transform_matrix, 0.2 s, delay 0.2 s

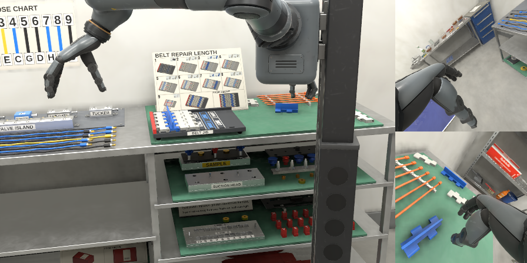R -16 -592 99, 9 0 -100, -94 -34 -8, 49, tips 17 14 124, 27 79 125, 6 80 124, -16 80 121. L 542 404 351, 0 0 -100, -92 -39 0, 96, tips 17 13 122, 29 -106 123, 6 -107 125, -18 -107 121. Base. Camera 38 1457 598, 19 -93 -31, -98 -18 -3
right matrix: 0.338 -0.937 0.088 -0.016 -0.941 -0.339 0.005 -0.592 0.025 -0.084 -0.996 0.099; gripper: 0.049; thumb: 0.017 0.014 0.124; index: 0.027 0.079 0.125; middle: 0.006 0.080 0.124; ring: -0.016 0.080 0.121
left matrix: 0.388 -0.922 0.001 0.542 -0.922 -0.388 -0.001 0.404 0.002 -0.001 -1.000 0.351; gripper: 0.096; thumb: 0.017 0.013 0.122; index: 0.029 -0.106 0.123; middle: 0.006 -0.107 0.125; ring: -0.018 -0.107 0.121
base: 0.000 0.000 0.000

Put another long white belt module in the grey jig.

right matrix: 0.339 -0.940 0.031 -0.114 -0.941 -0.339 -0.010 -0.626 0.020 -0.026 -0.999 0.096; thumb: 0.017 0.015 0.124; index: 0.026 0.079 0.125; ring: -0.015 0.080 0.121
left matrix: 0.388 -0.922 0.002 0.542 -0.922 -0.388 -0.001 0.404 0.001 -0.001 -1.000 0.352
